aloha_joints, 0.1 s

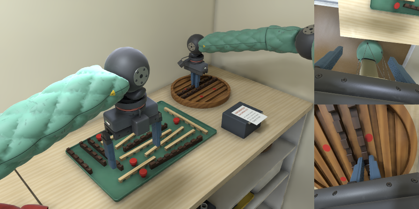R joints 102 38 -122 58 -68 74 -82, 1001 -459 36, 0 0 -100, 99 12 0, 13. L joints 113 55 -86 134 -65 97 -99, 507 181 298, 0 0 -100, 0 -100 0, 110. Torso joints 609. Camera 32 442 769, 69 -48 -54, -59 -81 -4
[1.965, 0.957, -1.493, 2.336, -1.135, 1.696, -1.726, 1.00, 1.781, 0.659, -2.134, 1.015, -1.194, 1.290, -1.435, 0.12, 0.609]

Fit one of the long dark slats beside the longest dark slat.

[1.965, 0.957, -1.493, 2.336, -1.135, 1.696, -1.726, 1.00, 1.780, 0.658, -2.134, 1.013, -1.193, 1.290, -1.437, 0.00, 0.609]
